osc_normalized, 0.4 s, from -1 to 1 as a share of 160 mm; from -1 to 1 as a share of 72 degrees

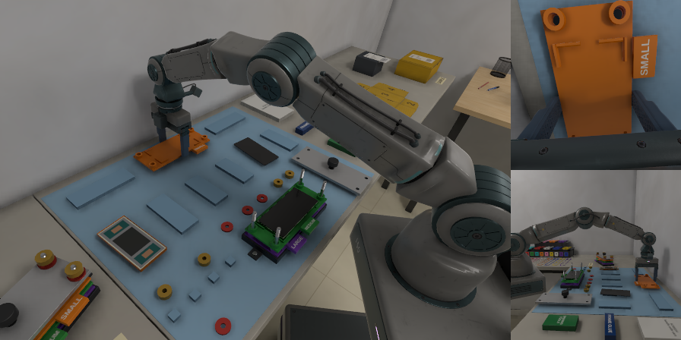R 657 -347 22, 1 0 -100, -82 57 0, 87. Base. Camera 412 360 543, 0 -77 -63, -99 -7 9

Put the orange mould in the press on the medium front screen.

[-0.193, 0.135, 0.176, 0.000, 0.000, 0.000, -0.38, 0.000, 0.000, 0.000]
